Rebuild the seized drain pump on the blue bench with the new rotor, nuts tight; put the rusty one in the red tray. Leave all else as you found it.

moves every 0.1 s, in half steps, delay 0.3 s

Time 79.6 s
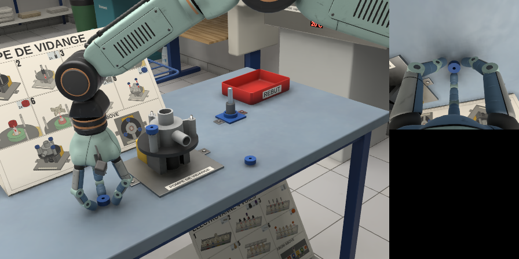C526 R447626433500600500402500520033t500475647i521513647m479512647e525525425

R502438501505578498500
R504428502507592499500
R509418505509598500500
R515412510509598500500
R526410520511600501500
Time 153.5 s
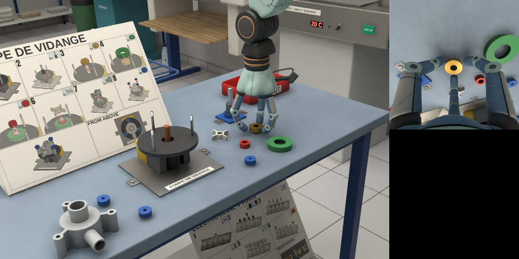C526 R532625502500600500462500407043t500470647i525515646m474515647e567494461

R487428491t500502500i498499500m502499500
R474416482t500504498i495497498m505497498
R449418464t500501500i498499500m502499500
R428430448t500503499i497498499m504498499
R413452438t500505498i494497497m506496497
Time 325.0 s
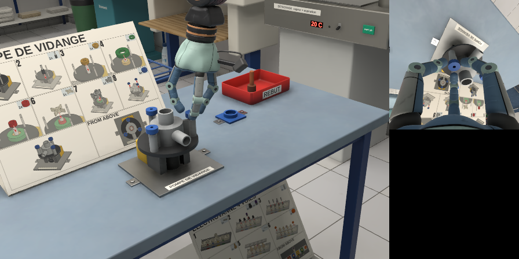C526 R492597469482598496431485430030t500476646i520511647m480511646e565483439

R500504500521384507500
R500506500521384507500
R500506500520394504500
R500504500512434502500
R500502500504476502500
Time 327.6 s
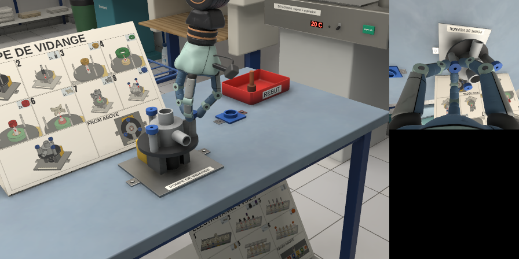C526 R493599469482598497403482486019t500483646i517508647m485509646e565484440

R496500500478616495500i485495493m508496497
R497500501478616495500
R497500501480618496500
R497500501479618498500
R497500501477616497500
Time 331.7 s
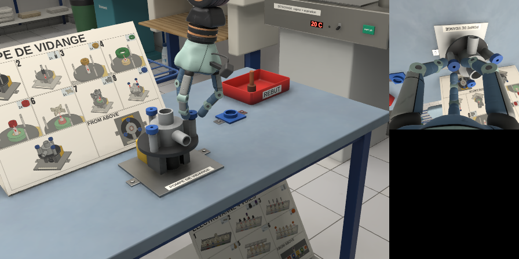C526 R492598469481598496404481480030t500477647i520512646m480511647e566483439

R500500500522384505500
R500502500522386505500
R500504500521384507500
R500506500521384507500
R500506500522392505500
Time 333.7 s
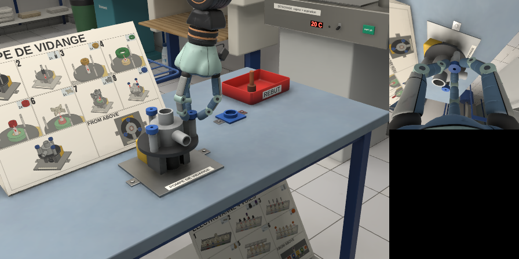C526 R492599469481598496530502405022t500483647i518510646m484510647e565483440

R498500499476618494500
R498500499478618495500
R498500499478616495500
R498500499475616496500m508491495
R498500499475616496500
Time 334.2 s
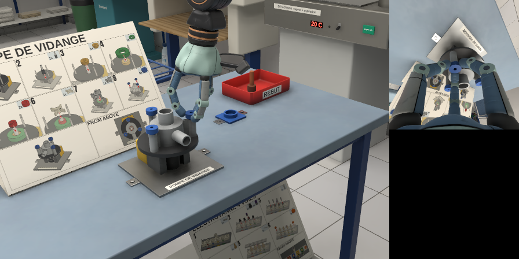C526 R492599469481598496430484430020t500484646i517509646m485510646e565483440

R496500498477616497500
R496500500477616497500
R497500501475616496500
R497502501475614496500m507493496
R497502501478614495500
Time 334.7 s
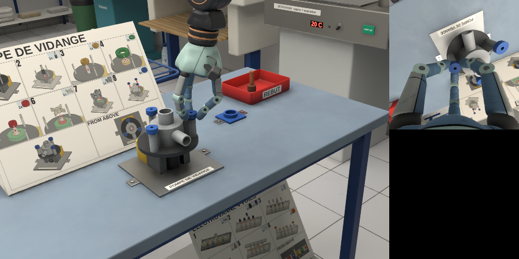C526 R493599469481598496407483533020t500483646i517510647m485509645e565483440

R497500501478616495500
R497502501477616497500i490494495m506494498
R497502501477618497500
R497500501475618496500
R497502501475616496500
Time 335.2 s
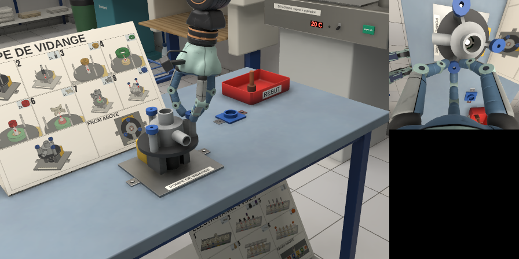C526 R493599469482598496486502599020t500482647i516510646m485508645e565484440

R497502501476616494500t500511495i492493495
R497502501478616495500
R497502501478618495500
R497500501477618497500i494493497
R497502501477610497500
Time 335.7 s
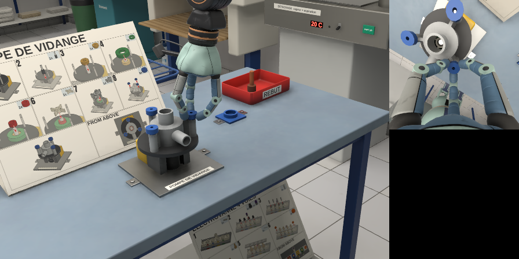C526 R493599469481598495581518556020t500482647i515509645m484508645e565484440

R497502501486566497500
R497502501494524499500
Rt500511494m508493495
hold
R500500500500500500500
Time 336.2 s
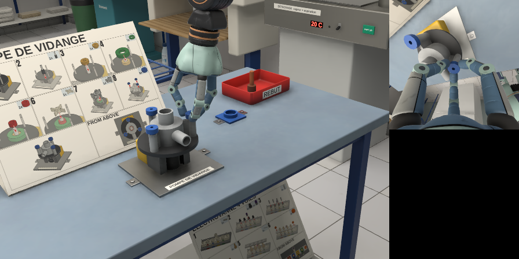C526 R493599469480598495592517464020t500482647i515509645m483509646e565483440

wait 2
Rt500511495i494493497m507493496
Rt500510496i495494498m506494497
R497500501t500504499i498497500m503498499
R497502501t500499500i500501500m500501500
R497502501501498503500t500497500i502501500m498501500
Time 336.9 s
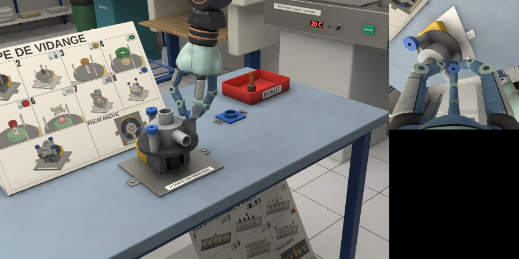C526 R493599469481598495591516462020t500482647i515509645m483509646e565483440

R497500501502492501500i503501500m497501500
R498496499510458503500t500498500
R500494500518418505500
R500494500521394507500m500500499
R500498500522390505500t500498500m500501500
R500500500522388505500
R500500500522388505500i501501501
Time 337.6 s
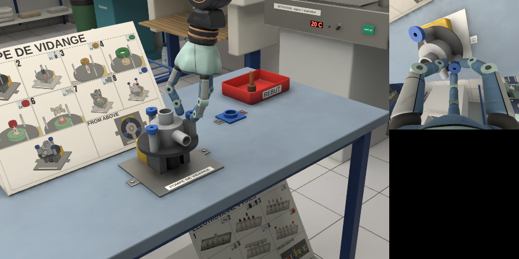C526 R492598469480598495598520494027t500479647i518510646m481510646e566483440

R500500500524388506500
R500500500524390506500
R500500500522392505500
R500500500522390505500
R500500500522388505500
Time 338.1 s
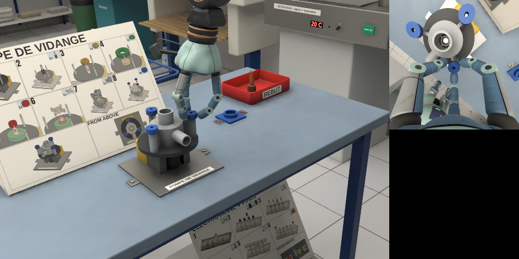C526 R492598469481598495552514584029t500477647i519511646m481511646e566483440

R500500500522390505500
R500500500522390505500
R500500500522388505500
R500500500522388505500
R500500500522388505500
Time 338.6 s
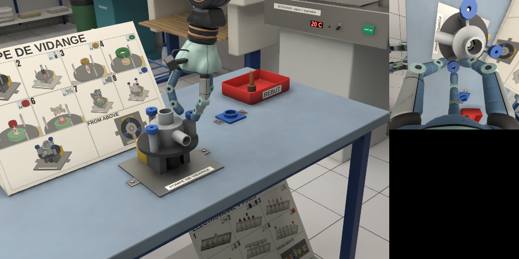C526 R492598469481598496454494588029t500477647i519511646m481511646e566483439

R500500500522390505500
R500500500524390506500
R500500500524388506500
R500500500522388505500
R500500500522388505500
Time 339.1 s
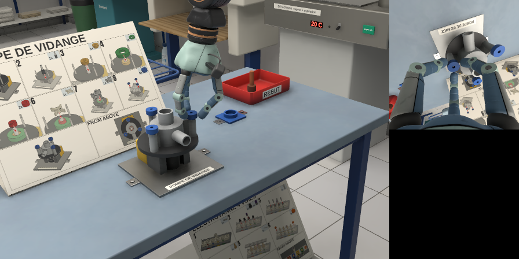C526 R492598469480598496402481503029t500477647i519511646m481511646e566483439

R500500500522390505500
R500502500524390506500
R500504500524390506500
R500506500522390505500
R500506500522392505500
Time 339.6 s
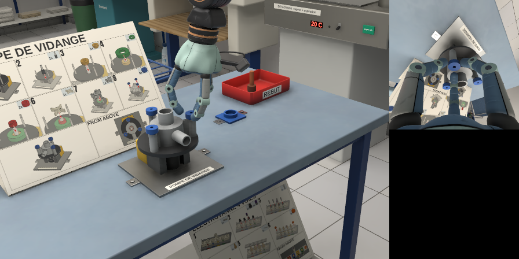C526 R492598469480598496451486414029t500477647i519511646m481511646e566483439

R502504501514428503500
R502502501506470501500
hold
hold
R500500500499502502500t500505499i497498500m503498500
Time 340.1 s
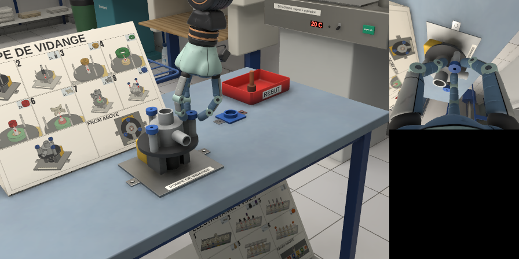C526 R492599469480598495540504409029t500477647i519511647m481511646e565483440

R500500500499504502500t500506499i496497500m504498500
R500500500498506499500t500506500m504498500
R498500499496514498500t500505500i500500499m501500500
R498500499489550499500t500501500i498499499m501499499
R500500500481586497500t500507496i487494494m511493494
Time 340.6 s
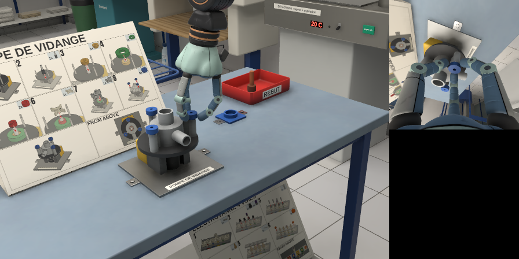C526 R492599469479598495542505409025t500480647i518511647m482510647e566483440

R500502500478602495500t500515492i477488488m520487488
R500502500479608493500t500521488i472485482m526485483
R501500498479608493500m524486484
R501500498476610494500t500519489
R501500498475608496500m523487485
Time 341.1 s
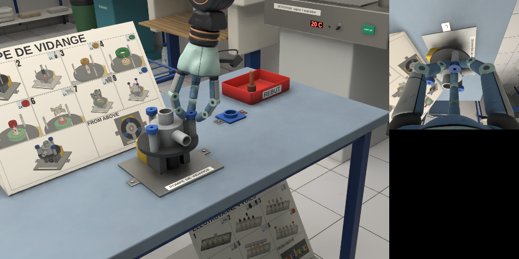C526 R492599469479598495488492401019t500484646i517509646m485509646e566483440

R499498497478606495500i472486482
R499498497476610494500
R497498496475610496500
R497498496477608497500t500518490i470486480
R495498497478610495500
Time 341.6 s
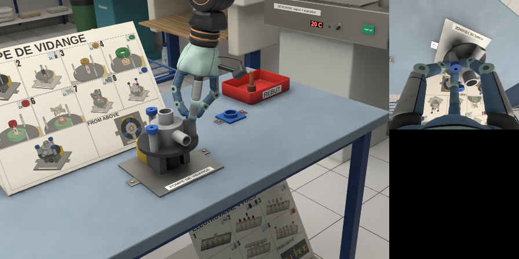C526 R493599469480598496410480461018t500485645i518509647m486509645e566483440

R495498497478608495500m520486487
R494498499478606495500
R494500499484604487500
R492500498490600477500
R491500500493584478500i469488480m518487489
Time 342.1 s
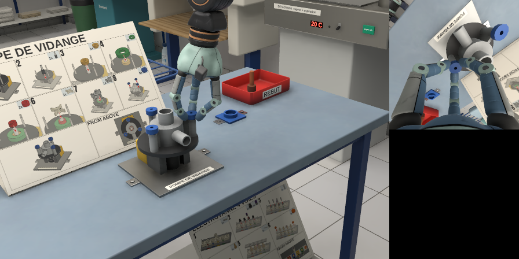C526 R493600469481598497421487559018t500484645i518508647m487508644e565483440

R491500500496562486500
R493500501497550494500
R493500501498546499500
R492500503500536500500t501520489i468493481m515484489
R494500503498524499500t501521489m516482488
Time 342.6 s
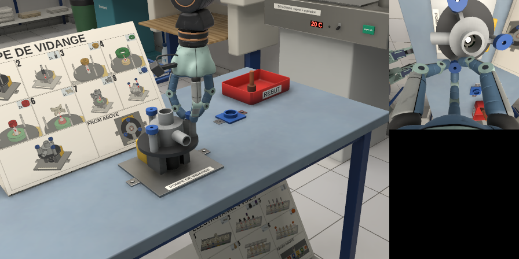C526 R493600468495600499488501599018t500483646i519506647m488509644e561486440

R498500504497518501500
R499500502499516502500t501520489i471496483m518479487
R499500502499516502500
R499500502499516502500t501520489i470497483m517478487
R499502502500526500500
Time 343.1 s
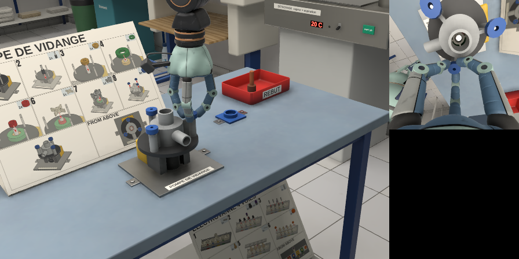C526 R492600468496600499518502598018t500483646i517503646m487511645e560487440

R499500502498538499500t501520488i470498482m517478486
R499500502497536501500t501520488m517477486
R501502503497524501500t501520489i469498483
R501500503499518502500t501520489m516476486
R499500502500516500500t501520489i469499483
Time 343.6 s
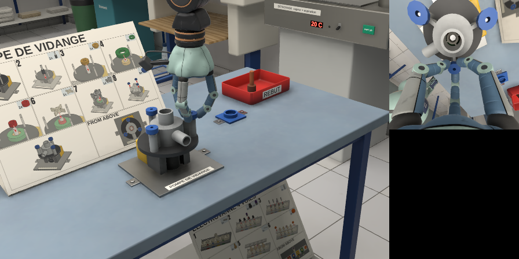C526 R492599468496600499539503592018t500484646i516504646m487511645e560487440

R499500502500516500500t501520489
R501500503499516502500t501520489i469500483m516476486
R502500501499516502500t501520489m517475485
R502500501499518502500t501520489
R502500501497518501500t501520489i469501483m517475485
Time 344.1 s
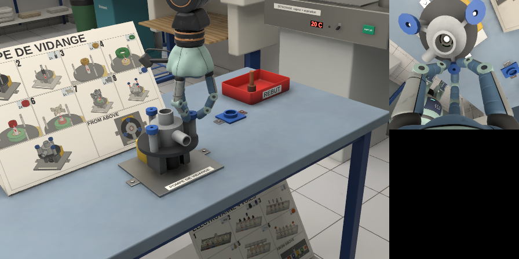C526 R492600468496600499555503583017t500484646i516504646m486510645e560487440

R502500501498516499500t501520489
R502500501500516500500t501520489m516475485
R502500501499516502500t501521489i469502483
R500500500500498500500t501520488m516474484
Rt501520488i468502482
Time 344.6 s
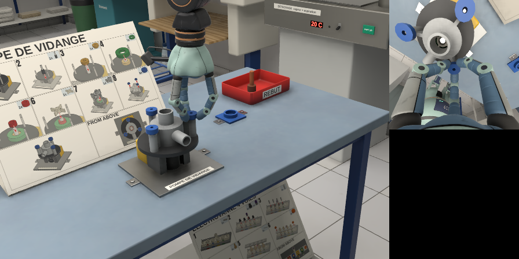C526 R492600469496600498567504574017t500484646i515504645m485510646e560487440

Rt501520488
Rt501520489i469501483
Rt501520489m519476484
Rt501515492i476498487m518484489
Rt500505498i492499497m505493497
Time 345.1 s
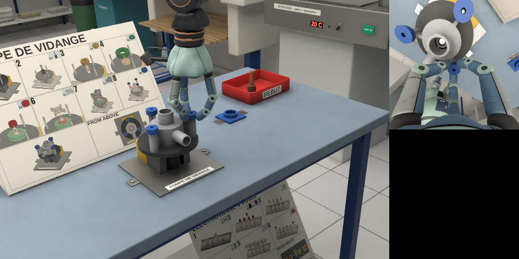C526 R492600469496600498568504574017t500484645i514506645m483508646e560487440

Rt500499500i501501500m499500500
Rt500497500i502502500m497501500
Rt500496500i503504500m496502500
hold
Rm498500500
Rt500498500i502502500m500501500
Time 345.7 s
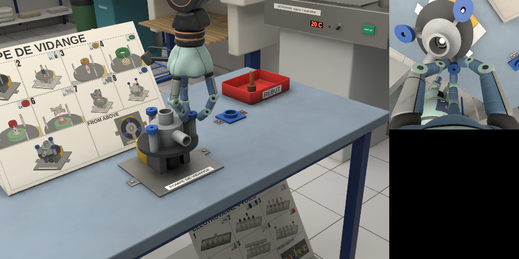C526 R492600468496600498568504573023t500481646i517506646m481509646e560487440

Rt500498500i502503500m500501500
Rt500498500m500502500
Rt500498501i501502501
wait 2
R500484500t500491500i508505500m493505500
R500466500
R503454499m494504500
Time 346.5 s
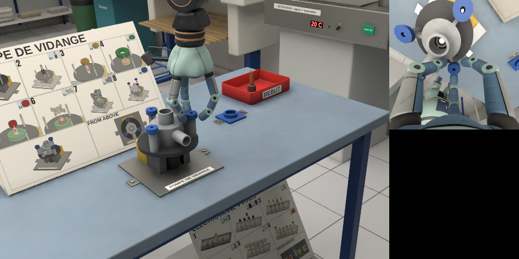C526 R492600469496600498568504573032t500476647i521512647m479512646e560487440

R503448499
R503436499
R510424498499500497500
R528412494
R546408490502500496500
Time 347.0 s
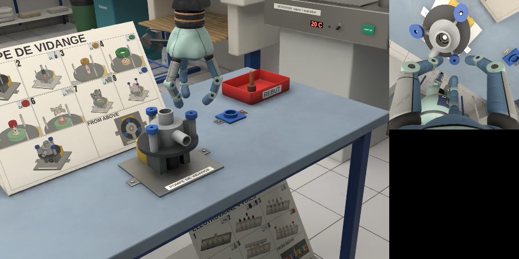C526 R492589468495600499568504573050t500467647i529517647m472517646e564484438

R574428485
R593454481
R603478480499500497500
R602498479
R588510483500500496500
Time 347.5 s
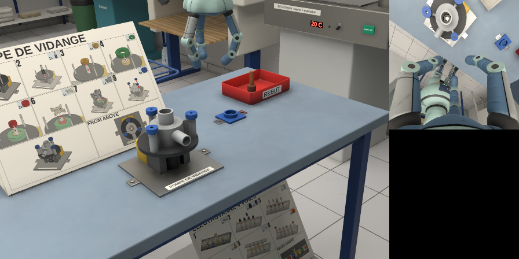C526 R505568466497600500568503573050t500467647i529517647m472517646e578475432

R570516487
R546520490500500496500
R525520495
R510512498
hold
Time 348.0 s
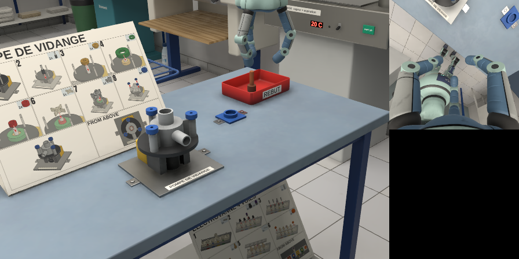C526 R528568461498600500568501573050t500467647i529517647m472517646e597468423

hold
hold
hold
hold
hold
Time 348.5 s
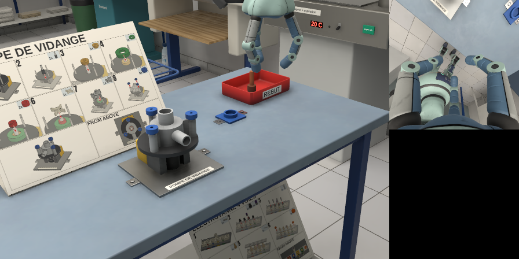C526 R530570461499600500568501573050t500467647i529517647m472517646e598467422

hold
hold
hold
hold
hold
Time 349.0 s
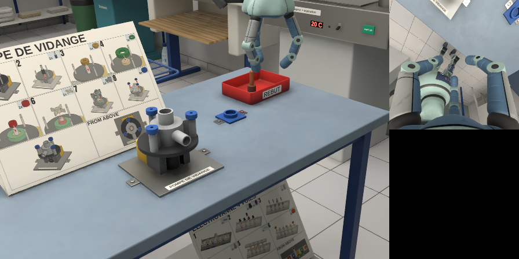C526 R530570461499600500568501573050t500467647i529517647m472517646e598468422

done
